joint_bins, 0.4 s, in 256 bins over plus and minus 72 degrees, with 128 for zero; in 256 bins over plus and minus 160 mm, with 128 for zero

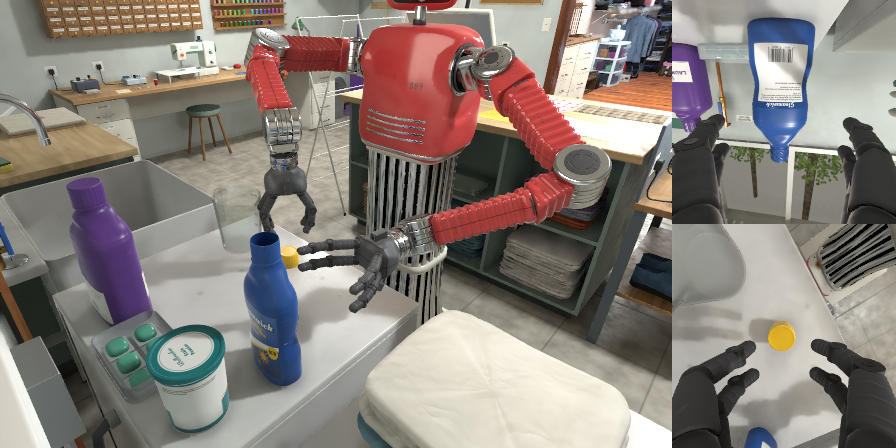R joints 100 0 -116 68 108 -70 -85, 549 46 107, 0 0 -100, -85 53 0, 61, tips 18 -39 147, 18 38 147, -18 38 147, -18 -38 147. L joints 49 57 -77 101 131 43 -152, 660 297 147, 99 -11 0, 11 99 0, 126, tips 18 74 147, 18 -74 147, -18 -74 147, -18 74 147. Torso joints 490. Camera 1073 732 582, -62 -62 -48, -71 71 0

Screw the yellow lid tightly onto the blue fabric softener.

121 128 126 126 123 132 128 123 128 130 128 128 128 128 128 128 128 128 128 128 133 120 129 114 127 119 130 255 128 128 128 128 128 128 128 128 128 128 128 128 128
